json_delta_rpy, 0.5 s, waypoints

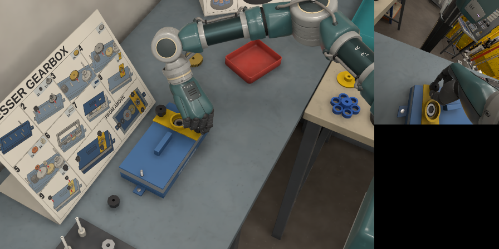R 513 -168 78, 1 1 -100, -91 41 0, 12, tips 16 29 124, 15 66 125, 7 45 62, -10 43 56, -22 41 51. Base. Camera 171 487 1043, 30 -53 -79, -87 -50 0

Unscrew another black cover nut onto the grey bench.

{"arm": {"position": {"x": -0.3, "y": 1.5, "z": 4.4}, "rotation": {"roll": -0.5, "pitch": 0.4, "yaw": 13.0}, "grip": 0.00, "thumb": {"thumb_x": -0.6, "thumb_y": 13.5, "thumb_z": -3.9}, "index": {"index_x": 1.9, "index_y": -12.6, "index_z": -3.6}, "ring": {"ring_x": -0.1, "ring_y": 0.3, "ring_z": -0.2}, "little": {"little_x": 0.4, "little_y": 0.0, "little_z": 0.0}}, "base": {"forward": 0.0, "left": 0.1, "turn_left": 0.0}}
